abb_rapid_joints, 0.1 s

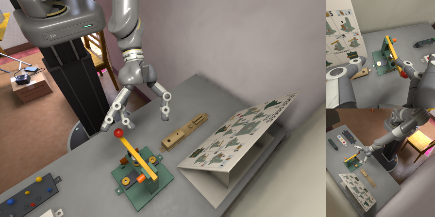R joints -67 47 -47 135 19 -21 135, 583 73 245, 66 -24 -71, -28 -96 6, 83, tips 0 -54 176, 30 125 157, 0 52 178, -30 125 157. Torso joints 912. Camera 860 -82 667, -51 39 -76, 61 79 0
MoveAbsJ [-66.6,47.0,-47.5,134.6,18.6,-21.0,134.6], vmax, fine, tool0;
g_MoveTo 82.7;
Set_thumb [0.0,-54.2,175.6];
Set_index [30.3,124.5,156.8];
Set_middle [0.0,51.9,177.8];
Set_ring [-30.3,124.6,156.9];
Set_torso [912.5];

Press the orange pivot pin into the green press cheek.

MoveAbsJ [-54.6,45.3,-42.1,133.1,11.5,-27.8,134.5], vmax, fine, tool0;
g_MoveTo 83.7;
Set_thumb [0.0,-54.9,175.6];
Set_index [30.3,124.2,157.3];
Set_middle [0.0,52.4,177.8];
Set_ring [-30.3,124.6,156.7];
